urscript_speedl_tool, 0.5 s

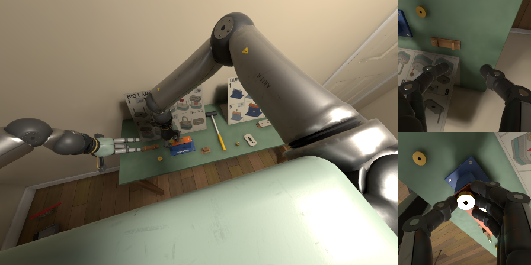R -145 641 334, 0 100 -1, 36 1 93, 21, tips 0 -18 144, 23 17 146, 0 20 147, -23 17 146. L -371 582 253, 12 95 29, -96 18 -20, 44, tips 0 31 145, 23 -103 129, 0 -30 147, -23 -103 129. Base. Head -16 58. Camera 1600, 0 85 52, 100 0 0

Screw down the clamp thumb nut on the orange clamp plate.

speedl(in_tool([-0.001, 0.003, 0.001, -0.01, 0.00, 2.07]), a=5) # right
rq_move(243) # right
set_thumb([0.000, 0.005, 0.000]) # right
set_index([0.000, -0.002, 0.000]) # right
set_middle([0.000, -0.004, 0.000]) # right
set_ring([0.000, -0.005, 0.000]) # right
speedl(in_tool([0.000, 0.000, 0.000, 0.00, 0.00, 0.00]), a=5) # left
rq_move(166) # left
set_thumb([0.000, 0.000, 0.000]) # left
set_index([0.000, 0.000, 0.000]) # left
set_middle([0.000, 0.000, 0.000]) # left
set_ring([0.000, 0.000, 0.000]) # left
set_base([0.000, 0.000, 0.000])
set_head([0.00, 0.00])
